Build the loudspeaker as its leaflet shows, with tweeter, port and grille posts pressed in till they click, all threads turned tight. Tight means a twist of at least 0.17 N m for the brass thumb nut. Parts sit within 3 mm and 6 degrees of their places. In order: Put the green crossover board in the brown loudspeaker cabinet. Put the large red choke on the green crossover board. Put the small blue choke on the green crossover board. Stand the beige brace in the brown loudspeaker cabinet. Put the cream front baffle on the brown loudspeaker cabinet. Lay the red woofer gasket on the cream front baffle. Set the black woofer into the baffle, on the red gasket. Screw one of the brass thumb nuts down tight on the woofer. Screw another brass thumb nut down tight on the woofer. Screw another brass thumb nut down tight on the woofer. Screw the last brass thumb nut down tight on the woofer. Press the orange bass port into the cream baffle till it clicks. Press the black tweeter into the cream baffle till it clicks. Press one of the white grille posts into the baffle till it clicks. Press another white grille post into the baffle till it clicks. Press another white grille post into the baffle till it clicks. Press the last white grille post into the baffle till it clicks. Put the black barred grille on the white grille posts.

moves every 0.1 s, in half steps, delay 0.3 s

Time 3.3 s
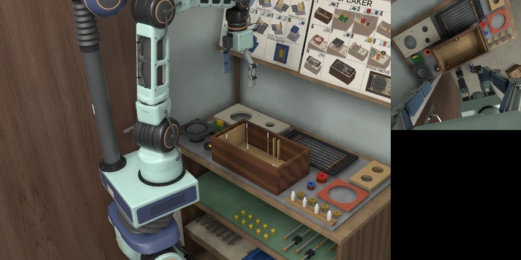C531 R522683635500600499551499414138e464597571

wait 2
R505502498
R513504493
R522506489498500499500
R528510485
R534514481
R539516477498500499500e517502502
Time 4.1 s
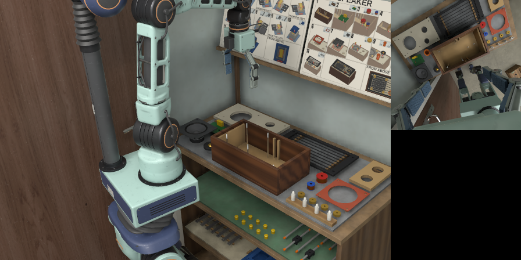C531 R525683633500600499551499414138e465597572

R544516471e522502500
R549518466e522504500
R548520464e522504500
R546518463e524504497
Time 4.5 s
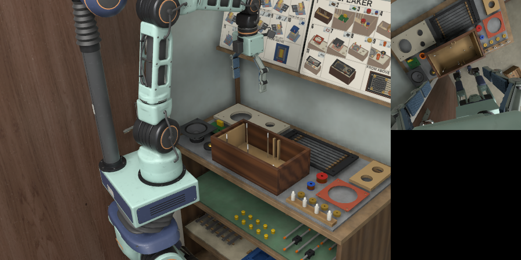C531 R533686628501600498551498414138e469598573

R546518458500500500500e526504493
R545518460e526504493
R542516461502500501500e525504490
R535514462e522502489
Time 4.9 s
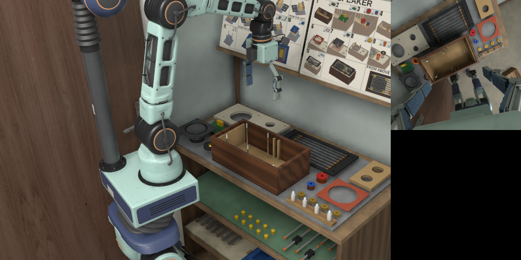C531 R543691620500600498552498414138e474599572

R529512465e517502488
R525510472501500498500e513502488
R520508479503500499500e510502489
R513504484
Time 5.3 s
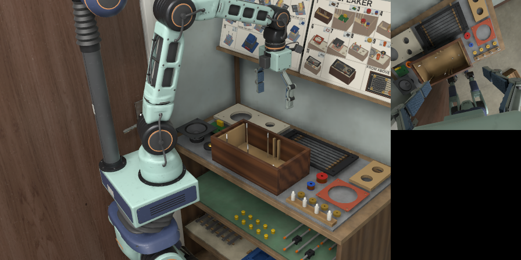C531 R552694611500600499552499414138e479599570

R506502492
hold
hold
hold
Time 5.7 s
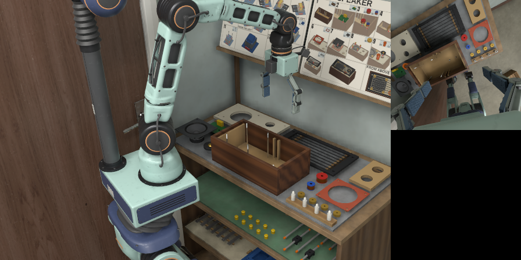C531 R554695609500600500552500415138e481600569

B501497506
B503490518
B506481532
B508475543
B508473546
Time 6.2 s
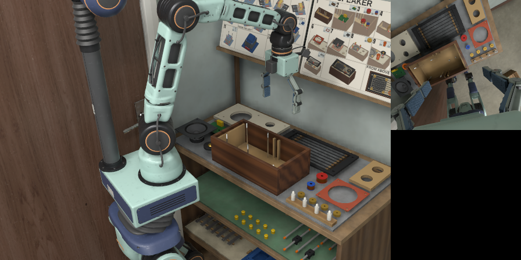C531 R554695610500600500553500415138e482600568

B507476542
B506482532
B503490518
hold
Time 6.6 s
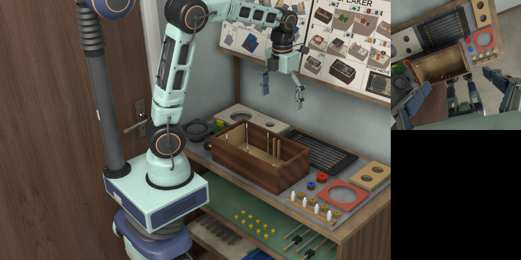C531 R555695615500600500563500422138e489600565

hold
hold
hold
hold
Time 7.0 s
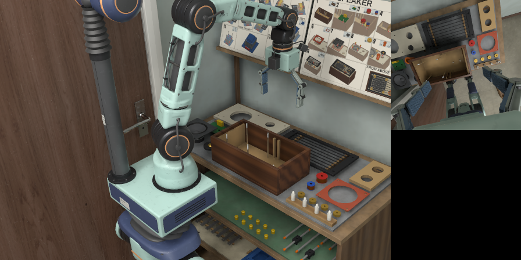C531 R556695617500600500567500425138e491600564

R491510516
R482522534
R470534555
R462542569500500500460
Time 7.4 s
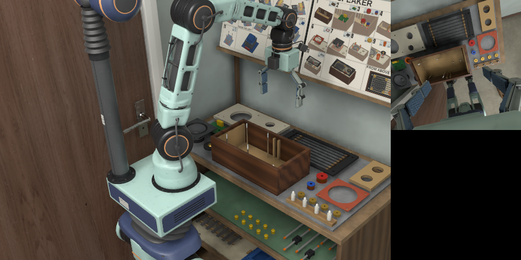C531 R555696618500600500567500425138e491600564

R456550580500500500460
R455550582500500500460
R454550583500500500460
R455550582502500501460
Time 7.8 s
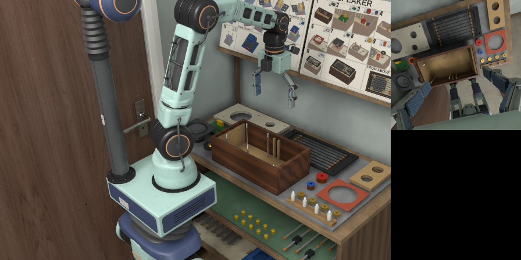C531 R549703630500600499567500425136e495602570

R457550583503500500460
R458550581503500500460
R455550582500500500468
R455552582
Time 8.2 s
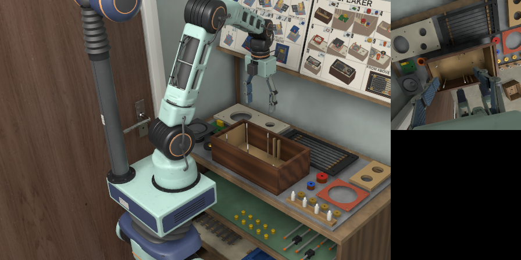C531 R539714648500600499566500425085e501607581

R455552582
R455550582
R456550580
R456550580
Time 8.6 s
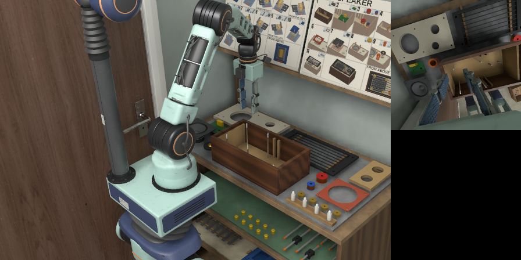C531 R529725665500600498566499425046e504615595

R456550580
R456550580
R455552582
R456550580e492566560
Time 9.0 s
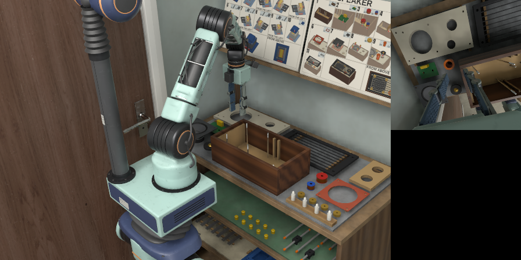C531 R518737685500600498566499425046e504625610

R460546575e489566554
R463544568
R473542548
R487536523
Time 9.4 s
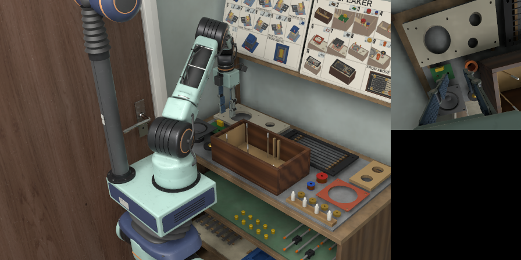C531 R509748702500600498566499425046e501640624

R500518507
hold
R500500500502500501500
hold
